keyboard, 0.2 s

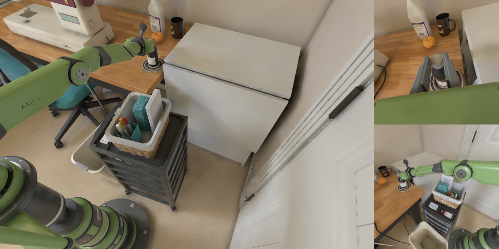R -180 537 885, 22 36 91, 97 0 -23, 26. Camera 679, 0 82 58, 100 0 0

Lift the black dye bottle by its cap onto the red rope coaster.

> a1 r3 x16
